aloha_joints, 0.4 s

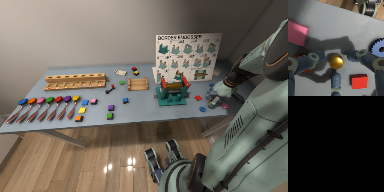R joints 54 6 116 14 51 -122, 245 -316 23, 0 0 -100, 50 86 0, 42, tips 0 -29 147, 25 15 147, -25 14 146. Torso joints 72. Base. Camera 77 185 507, 57 -20 -80, -34 -94 0
[0.949, 0.097, 2.028, 0.239, 0.894, -2.132, 0.30, 0.000, -0.029, 0.147, 0.025, 0.015, 0.147, -0.025, 0.014, 0.146, 0.072, 0.000, 0.000, 0.000]

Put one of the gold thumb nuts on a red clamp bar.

[0.947, 0.106, 2.036, 0.242, 0.877, -2.134, 0.25, 0.000, -0.023, 0.147, 0.020, 0.012, 0.147, -0.021, 0.012, 0.147, 0.072, 0.000, 0.000, 0.000]
